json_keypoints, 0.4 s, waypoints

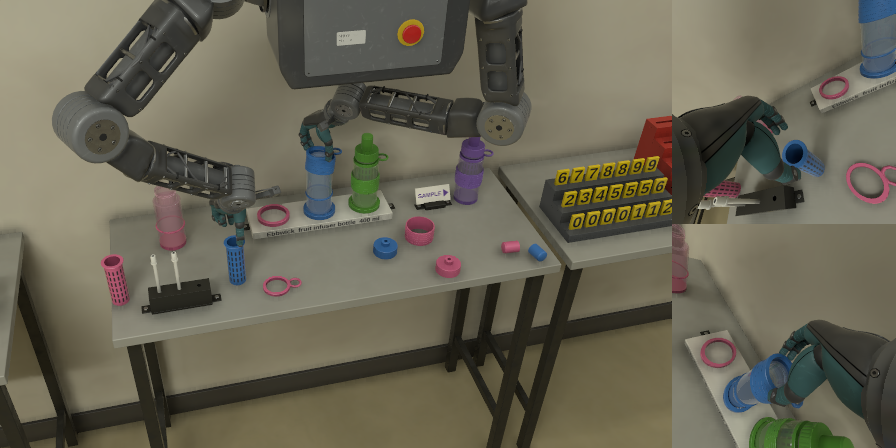R 324 9 214, 7 -7 -100, 87 49 3, 59, tips 15 10 125, 24 83 126, 6 84 125, -10 43 56. L 122 253 154, 0 0 -100, -97 -23 0, 66, tips 15 -7 124, 24 -87 125, 7 -87 125, -10 -41 66. Base. Camera -1210 346 1213, 76 -19 -62, -23 -97 1
{"right": {"points": [316.2, 17.3, 333.2, 290.2, -10.4, 212.8, 358.5, 28.3, 214.8], "thumb": [15.3, 10.0, 124.6], "index": [23.8, 83.0, 125.7], "middle": [6.5, 84.0, 125.2], "ring": [-9.9, 42.8, 55.8]}, "left": {"points": [121.8, 253.3, 274.0, 80.6, 243.7, 153.8, 164.0, 263.1, 154.1], "thumb": [15.0, -6.8, 124.5], "index": [23.8, -87.3, 125.4], "middle": [6.5, -87.4, 125.0], "ring": [-9.8, -40.7, 66.0]}, "base": [0.0, 0.0, 0.000]}

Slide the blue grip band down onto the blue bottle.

{"right": {"points": [310.1, 22.8, 325.7, 296.1, -6.2, 206.0, 350.3, 24.6, 208.4], "thumb": [15.4, 18.4, 124.3], "index": [23.8, 78.3, 125.5], "middle": [6.5, 80.2, 124.9], "ring": [-9.8, 42.4, 56.2]}, "left": {"points": [121.5, 254.1, 274.1, 80.5, 243.9, 153.8, 164.2, 263.8, 154.4], "thumb": [15.0, -7.5, 124.4], "index": [23.8, -86.7, 125.3], "middle": [6.6, -87.0, 125.0], "ring": [-9.8, -39.7, 66.2]}}
